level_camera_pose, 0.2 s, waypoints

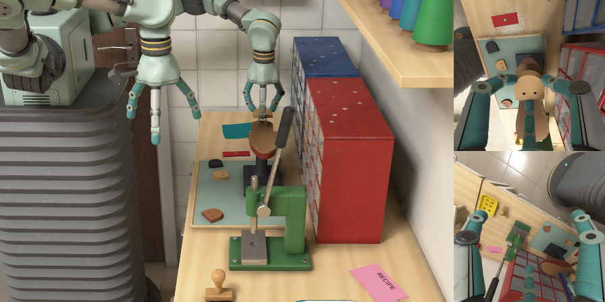R -142 488 1095, 0 100 0, 3 0 100, 142, tips 0 -82 147, 71 41 147, -71 41 147. L 98 647 1527, 0 100 2, 90 -1 43, 47, tips 0 31 146, 27 -16 146, -28 -16 146. Base. Camera 868, 0 46 89, 100 1 0
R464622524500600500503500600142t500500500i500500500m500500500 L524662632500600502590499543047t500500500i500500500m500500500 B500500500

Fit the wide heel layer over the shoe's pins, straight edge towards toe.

R465622524 L524663632500600502590499543032t500488496i483508494m517509494
